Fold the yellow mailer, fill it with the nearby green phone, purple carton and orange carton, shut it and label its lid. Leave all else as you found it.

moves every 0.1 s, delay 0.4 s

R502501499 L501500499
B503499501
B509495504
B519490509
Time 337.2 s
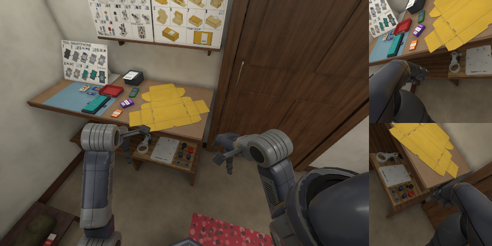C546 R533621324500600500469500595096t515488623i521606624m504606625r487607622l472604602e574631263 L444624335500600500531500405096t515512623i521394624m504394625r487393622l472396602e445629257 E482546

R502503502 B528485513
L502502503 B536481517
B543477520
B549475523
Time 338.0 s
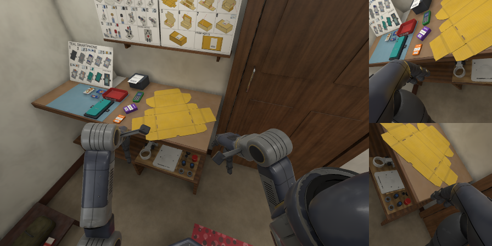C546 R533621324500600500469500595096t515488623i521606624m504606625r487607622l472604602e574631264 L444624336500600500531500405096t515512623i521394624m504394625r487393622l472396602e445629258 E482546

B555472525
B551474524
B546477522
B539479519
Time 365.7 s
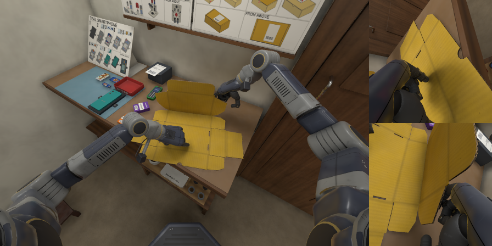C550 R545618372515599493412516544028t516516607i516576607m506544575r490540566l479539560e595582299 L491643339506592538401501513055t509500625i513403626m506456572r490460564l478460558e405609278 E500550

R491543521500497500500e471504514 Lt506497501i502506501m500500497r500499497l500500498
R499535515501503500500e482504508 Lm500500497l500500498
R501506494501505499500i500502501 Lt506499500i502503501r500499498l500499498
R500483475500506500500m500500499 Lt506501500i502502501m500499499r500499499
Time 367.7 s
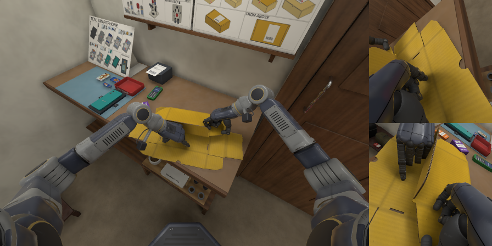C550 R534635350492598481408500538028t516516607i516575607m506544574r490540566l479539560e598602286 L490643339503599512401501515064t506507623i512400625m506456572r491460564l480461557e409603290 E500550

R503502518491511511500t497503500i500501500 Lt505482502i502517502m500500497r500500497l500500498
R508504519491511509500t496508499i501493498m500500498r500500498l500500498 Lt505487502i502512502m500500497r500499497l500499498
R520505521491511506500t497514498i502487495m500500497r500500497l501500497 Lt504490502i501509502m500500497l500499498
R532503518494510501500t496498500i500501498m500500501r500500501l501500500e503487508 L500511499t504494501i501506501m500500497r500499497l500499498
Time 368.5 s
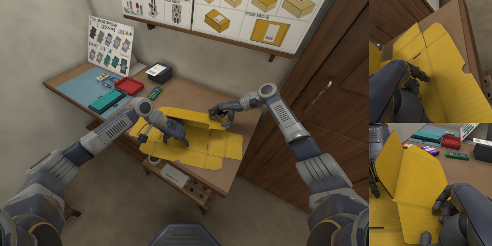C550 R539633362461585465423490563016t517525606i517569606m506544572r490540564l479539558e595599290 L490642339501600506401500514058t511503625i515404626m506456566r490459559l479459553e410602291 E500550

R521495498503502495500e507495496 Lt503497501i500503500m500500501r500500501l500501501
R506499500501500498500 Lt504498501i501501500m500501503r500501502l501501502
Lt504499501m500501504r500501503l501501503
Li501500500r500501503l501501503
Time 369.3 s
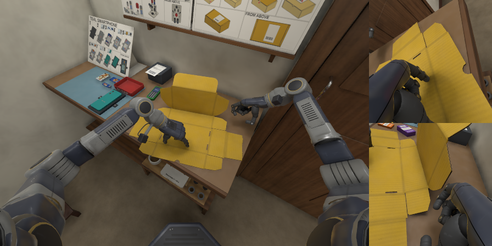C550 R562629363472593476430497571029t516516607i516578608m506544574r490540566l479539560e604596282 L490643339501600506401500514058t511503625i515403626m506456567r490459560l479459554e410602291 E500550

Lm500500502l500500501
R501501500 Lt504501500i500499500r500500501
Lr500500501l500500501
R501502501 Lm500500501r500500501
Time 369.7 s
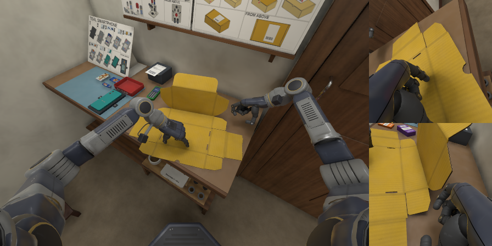C550 R562629363472593476430498571029t516516607i516578608m506544574r490540566l479539560e604596282 L490643339501600506401500514059t511503624i515403626m506456570r490459562l479461556e410602291 E500550

R503509507504496499500 L500506498t504502501i501498500r500500501l500500501
R505519514510491498500 L500499499m500500502r500500502l500500502
R505523518512489497500 L502495499i501498500m500500502
R504523518512489496500 L504493499t501502500r500500502
R494519520510488496500 L504492499t501493502i500509502m500500499r499500500l501500500
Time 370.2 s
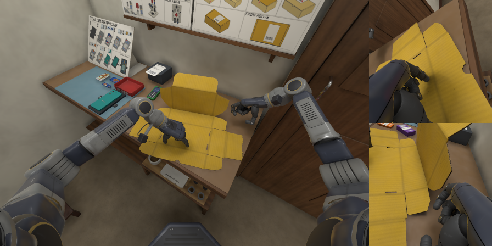C550 R562631364473594477428496569029t516516607i516578608m506544574r490540566l479539560e603596283 L490643339501600506401500514059t512504625i514402626m506456572r490459564l478461557e410602291 E500550

R481516522507486495500 L505493500t500501500i500499500m500500501r500500501l501500501
R468512520503486494500 L510500504t500493501i500506501m500501500r500500499l501500500e507494509
R460509516499489493500 L516508507t500480502i500518502m500500498r500500498l500500498
R460507508496491492500 L513514505t501464501i501535500m500500497r500500497
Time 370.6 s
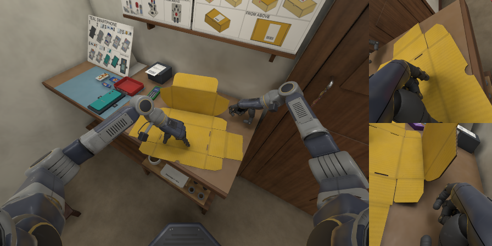C550 R563641373481598489417490554029t516516607i516578608m506544574r490540566l479539560e597595290 L491640339500600505401500514061t515505625i515402626m506456574r490460566l478461559e410601291 E500550

R464506500495493492500 L506518500t502467499i502530498m500500497r500500497l501500497
R477504496496496495500 L501517498t501473498i502520497m500500497r500500497
R492503498 L500518498i502509498m500500497r500500497l501499498
Lt502477498i501500499m500500497r500500497l500500498
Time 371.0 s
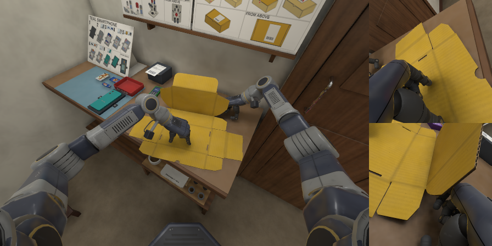C550 R547646381493599485407499538029t516516607i516578608m506544574r490540566l479539560e581588304 L496642341501600505401500514036t516491628i515423629m506456572r490460564l479461558e414600294 E500550

Lt502479498i500494500m500500497l500500498
Li499492501m500500497r500499497l500500498
Lt501480498i499491501m500500497l500499498
R501500497 Li499490501m500500497r500499498l500499498
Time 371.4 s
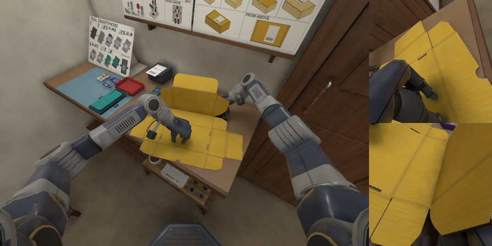C550 R541647381498598482406505534029t516516607i516578608m506544574r490540566l479539560e575586309 L496642343498600506401497513020t514487628i518447626m506456568r490460560l479460555e415600296 E500550

R500501492499499500500 L502517499t501481499i499490501m500499498r499499498
R500500489498498499500 Lt501482499i499489501l500499499
R500496492496498498500 Lt501483499m500499499r499499499
R500492495495499498500 Lr500498499l500499499
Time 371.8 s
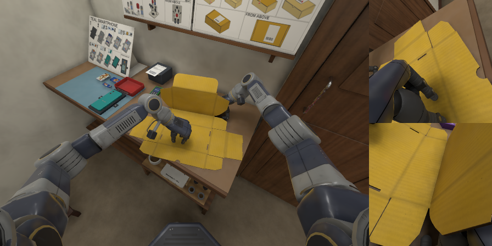C550 R541646381498598482406505534029t516516607i516578608m506544574r490540566l479539560e576586309 L496642342498600506401498513020t514487627i518447626m506456564r490459558l479460552e415600296 E500550

R499490495496500499500
R499489493i500499500e506496500
R499488491t500501499
R499488489502500500500
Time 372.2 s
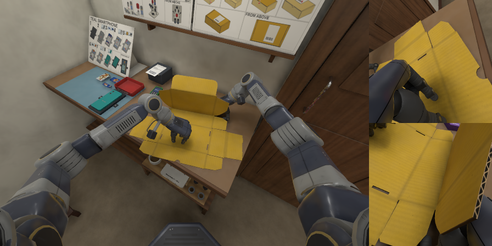C550 R541645378501597477406509532030t516516607i516578608m506544574r490540566l479539560e576586309 L496642342498600506401498514021t515488628i518447626m506455563r490458556l478458551e415600296 E500550

R498489487505499500500
R498491488505499499500i500499499
R499496493
Rt500499500
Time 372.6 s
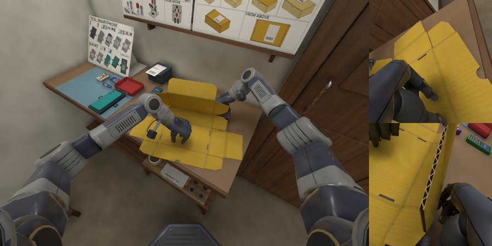C550 R540639374502597477406510532029t516517607i516578608m506544574r490540566l479539560e583586306 L496642342498600505401498514021t515488628i518447626m506455563r490457556l478458551e415599296 E500550

R500501499
Rt501499500
R500500497501500501500
R498497491503501500500
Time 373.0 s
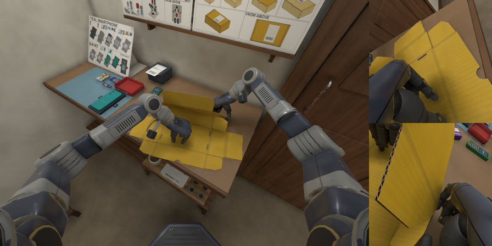C550 R539636371503598481406509533029t516517607i516577607m506544574r490540566l479539560e587589302 L496642342498600505401498513021t515488627i518447626m506455563r490457556l478458551e415599296 E500550

R497495486504501498500
R496495483505501497500
R495495481504501498500i500499501
R495497480502501499500e510504490
R496498483501501500500i500499500
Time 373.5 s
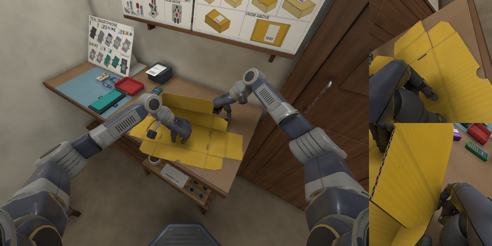C550 R539635369503599484406509534029t516517607i516577607m506544574r490540566l479539560e591591299 L496642342498600505401498514021t515488627i518447626m506455563r490457556l478458551e415599296 E500550

R497500490
hold
R499501498499499500500t500499500
hold
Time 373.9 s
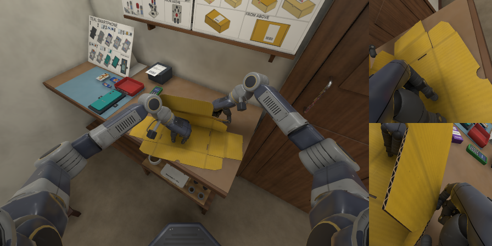C550 R537633362506599489408510538029t516517607i516578608m506544574r490540566l479539560e596593293 L496642342498600505401498514021t515488627i518447626m506455563r490457556l478458551e415599296 E500550

Ri500498498
hold
R499501496499500501500
R498502490498501502500
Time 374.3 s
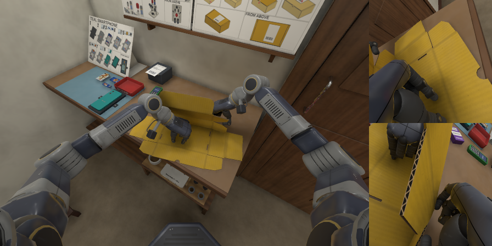C550 R537633360507599489408511538030t516516607i516578608m506544574r490540566l479539560e596593293 L496642342498600505401498514021t514488627i518447626m506455563r490457556l478458551e415600296 E500550

R497504484497502504500
R496506481496502505500
R496508481495502506500t500501500i501497499
R497512482495503508500
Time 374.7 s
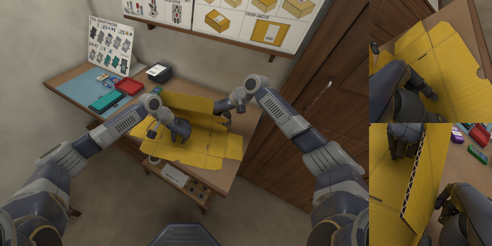C550 R536633359506599488409510539030t516516607i516578608m506544574r490540566l479539560e597594292 L496642342498600505401498514021t514488627i518447626m506455563r490457556l478458551e415599296 E500550

R498512485497504508500
R500508491498502504500
Ri500498501
hold
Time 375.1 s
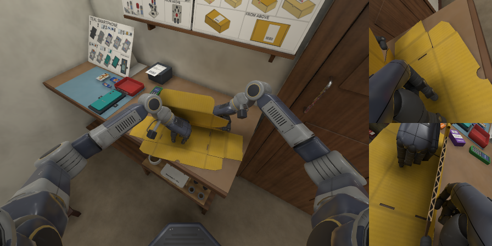C550 R534635352497598482410505543029t516516607i516578606m506544574r490540566l479539560e598601285 L496642342499600505401498514021t514488627i518447626m506455563r490457556l478458551e415599296 E500550

hold
R500505497495499502500i500497502 L502517500496500499500
R500505497491499504500 L502517500493500499500
R501505497490499505500 L502517500493500500500
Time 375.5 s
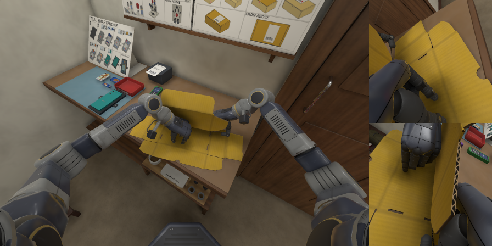C550 R534636349491598481412501547029t516517607i516578606m506544574r490540566l479539560e599603283 L496642342499600506401498514021t514487627i518447626m506455563r490457556l478458551e415600296 E500550

R501505497490499504500 L502517499493500500500
R501504496493499502500
R501503498497500501500
R503499505498504504500 Li499487502
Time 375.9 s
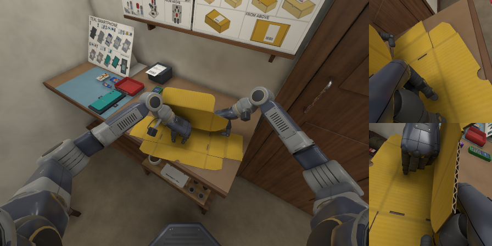C550 R534636349485595471412501547029t516517607i516578607m506544574r490540566l479539560e597603285 L496642342497600499401497514021t514487627i518447626m506455563r490457556l478458551e417598298 E500550

R506494513498510508500e500499501
R508494519498513510500
R510497522498514510500
R518501521497513508500
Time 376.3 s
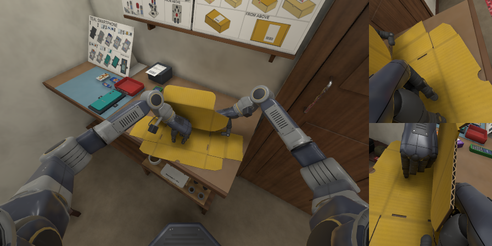C550 R534635350480592466413499550028t516517607i516577608m506544574r490540566l479539560e596603286 L496642342497600496401497514021t514487627i518447626m506455563r490457556l478458551e418598299 E500550

R529502519496511504500
R539499511498509498500i500501500
R545495502502508492500e517490491
R548491495505507489500i500502500e522490485
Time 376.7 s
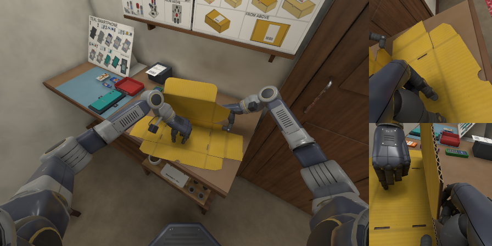C550 R538633359460586469426490567028t516517607i516575608m506544574r490540566l479539560e596604285 L496642343497600496401497513021t514487627i518447626m506455563r490457556l478458551e418598299 E500550

R545490492505505489500
R528494495503503492500
hold
R501502500
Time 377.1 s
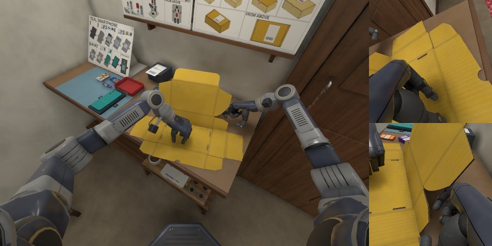C550 R557631361465590475435495576028t516517607i516576608m506544574r490540566l479539560e603600280 L496642343496600496401497513021t514487627i518447626m506455563r490457556l478458551e418598299 E500550

hold
R501501498501500500500 L501516497t502485499
R498499486506503496500 L501514497t501494500i498478502m500500503r500501502l500501501
R495497473511506493500 L502511497t501510499i498466502m500501506r500502505l501502505
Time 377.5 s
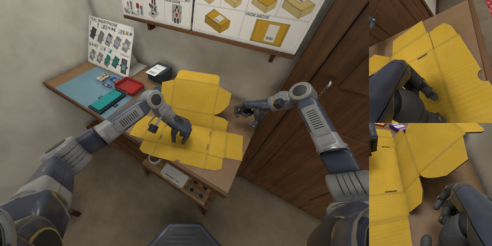C550 R564629360471593479437498577029t516517607i516577608m506544574r490540566l479539560e606599277 L496642343497600496401497513021t514487627i518447626m506455563r490457556l478458551e418598299 E500550

R493496468514507491500 L502508497t501522497i498457500m500501510r500504507l501503506
R493496467514508491500e498520459 L502505497499500499500t501524496i498454499m500501508r500502507l501502507
R491495468513508492500e494518462 L502503497t500515497i497447492m500500506
R487496469511508492500 L502499498i499464488m500500502r500499503
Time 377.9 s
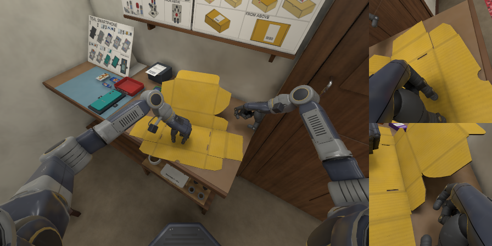C550 R562628353475596488440494580029t516517607i516577608m506544574r490540566l479539560e607604267 L496642342497600495401497514021t514487627i518446627m506456566r490458558l478459552e418598299 E500550

R477496471506510493500 L501493498t500501500i499476490r500500502
R467496474502513496500 L499491499i500502501e499493503
R461497476499515498500 L498492504501501500500i500511505e500491505
R459499478498516498500 L497493511501502500500i500512505
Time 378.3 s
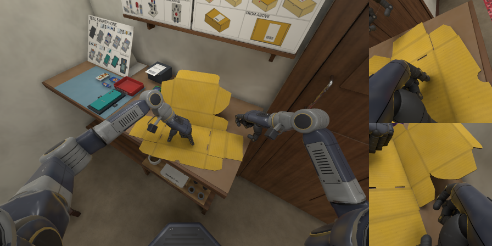C550 R558626340489599511449485585029t516517607i516577608m506544574r490540566l479539560e604614248 L496642341498600494401499514071t515510624i515390622m506456574r490460565l479461559e417598298 E500550

R459504479498517499500 L493493522502504499500i500507503
R460508480499516500500 L489494531503505499500
R461514481501516500500 L489500530503504499500
R461520481503516500500 L492506524502503499500
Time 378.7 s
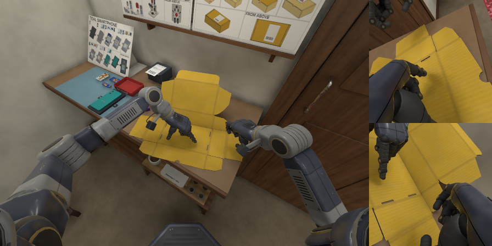C550 R542625330496599513469487594029t516517607i516577608m506544574r490540566l479539560e596621249 L495638344498600495401498515069t515510624i515394624m506457574r490460566l479461559e418595300 E500550

R463524483505515500500e469513500 L496513513
R467526486505514500500 L499518503501501500500
R474526493503514500500 L500518499
R480524500502514500500 L501516498
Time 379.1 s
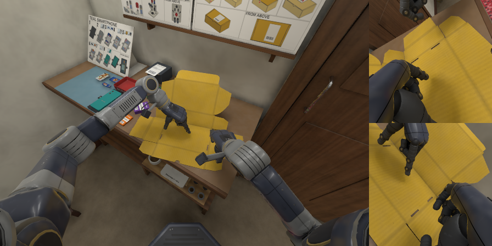C550 R523630321499599514493486599029t516517607i516577608m506544574r490540566l479539560e581628252 L490638357500600499402500521067t515510624i515399625m506457574r490460566l479461559e422591304 E500550

R488519500501510500500 L501514498e503501500
R497511499500505500500 Li501498499
R503505501 Lt500498501i501497499
Lt500497501
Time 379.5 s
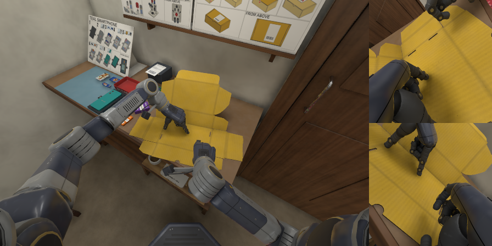C550 R510640319503598519515480597029t516517607i516577608m506544574r490540566l479539560e566633249 L490643359501600500403501522068t515511623i515399625m506457574r490460566l479461559e424593304 E500550

Li501496499
Lt500496501
R503502499 Li500495498
R504509500 Lt499496501
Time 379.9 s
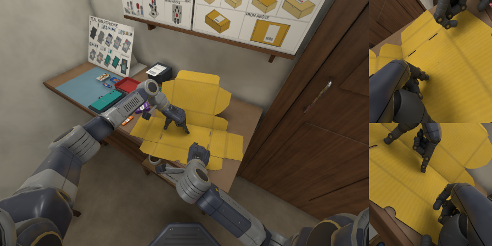C550 R509643319504598519519480596029t516517607i516577608m506544574r490540566l479539560e563634247 L491643359501600500403501522069t515512623i515399625m506457574r490460566l479461559e424592305 E500550

R505515501
R506511503 Lt499495502
R505505504i500500499e497501496 L500513498
R504505506 Li501495498
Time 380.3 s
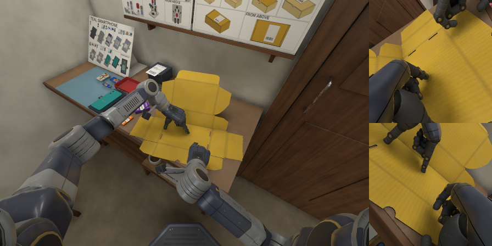C550 R509645320504598519519480596029t516517607i516577608m506544574r490540566l479539560e564634247 L491643359500600500403500522069t515511623i515398625m506457574r490460566l479461559e424592305 E500550

R504505507t499499500 Lt500494501
R504505505 Lt500494502i501494498
R504505504
R504502504t499501499e498500501
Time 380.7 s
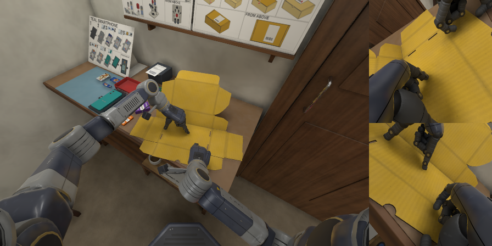C550 R510646321504598519519481596029t516516607i516577607m506544574r490540566l479539560e565633247 L491643360501600500403501522068t515511623i515398625m506457574r490460566l479461559e424592306 E500550

R504499504t499502499e498500504
R504495504
R504490503t500503499 Li502496498
R504486504
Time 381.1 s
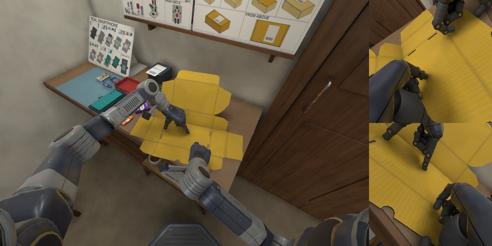C550 R510646322504598518519482596031t516514607i516577607m506544574r490540566l479539560e564634247 L490643360500600500402500522068t515510624i515397625m506457574r490460566l479461559e424592306 E500550

R505482508
R505480511t501501499 Li503496498
R505480515t501499500
R505486519499499500500 Lt499494501
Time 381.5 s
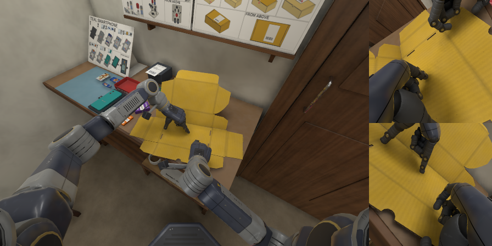C550 R511642323504598519519480596029t515516607i516577607m506544574r490540566l479539560e564633250 L490643360500600501402500522068t515510624i514397624m506457574r490460566l479461559e424592305 E500550

R507494522
R508497525502499500500 Li503495498
R508497526505500500500 Lt499493502i503495498
R508500525509500499500 Li503495498
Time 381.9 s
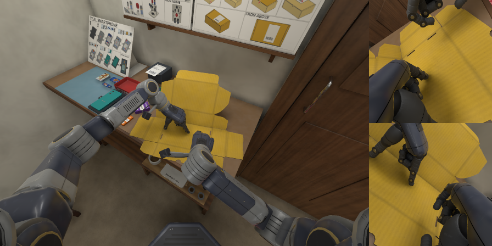C550 R512634330504598519518481596029t516517607i516577607m506544574r490540566l479539560e566630265 L490643359500600500402500522068t516510624i515397625m506457574r490460566l479461559e424592305 E500550

R508504523511500498500 Li503494498
R507507518511500498500e505502492 Li503494497
R505508514510500498500 Lt498494501
R503506508506500499500 Li503494497
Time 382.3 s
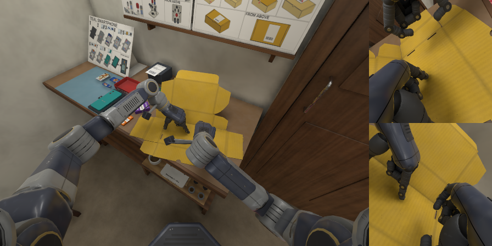C550 R515632342505597526518474595029t516517607i516577607m506544574r490540566l479539560e568628267 L490643359500600500402500522068t516510624i515397625m506457574r490460566l479461559e424592305 E500550

R501502501501499500500
R499498491493497502500 Li503493497
R497495481487495503500 Li503493497
R496494472488490501500 Li503493497
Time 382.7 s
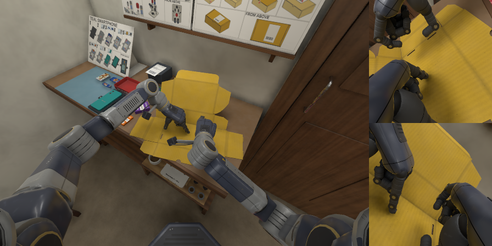C550 R517635348508592538517461591029t516517607i516577607m506544574r490540566l479539560e570629263 L490643360500600501402500521068t515510624i515396624m506457574r490460566l479461559e424592305 E500550

R498494466492486500500 Li503493497
R507490464492485500500e504504482 Li503493497
R513487466490486500500 Lt498494501i503493497
R510492479493492500500 Lt498496500i503493497
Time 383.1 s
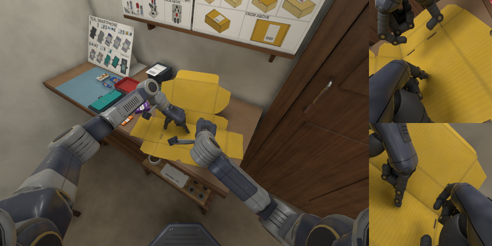C550 R515633340503597525509474596029t516517607i516577607m506544574r490540566l479539560e570629263 L490643359499600500402499521068t515510624i515396624m506457574r490460566l479461559e424592305 E500550

R505499493497497500500
Li503492497
Lt498495501
hold
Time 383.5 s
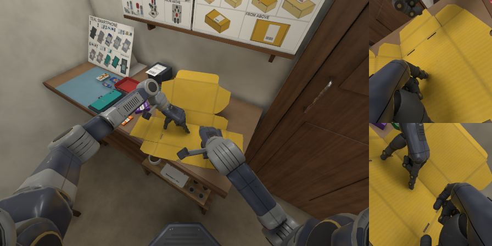C550 R518628327499599515491485598029t516516607i516577607m506544574r490540566l479539560e570631256 L490643360499600501402499521068t515510623i515396624m506457574r490460566l479461559e424592305 E500550

hold
L501513496
R502502500 Li502495497
hold
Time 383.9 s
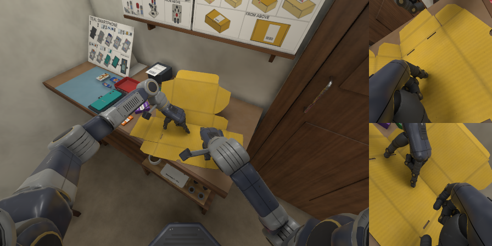C550 R518628327499599514490486599029t516516607i516577607m506544574r490540566l479539560e571631256 L490643360499600501402499521069t515509623i516394624m506457574r490460566l479461559e424592305 E500550

Li502496498
R502501500
hold
R498507496500504500500
R491517489502510500500
R486523485503513500500
R486524485503513500500e479505472 Li502496498
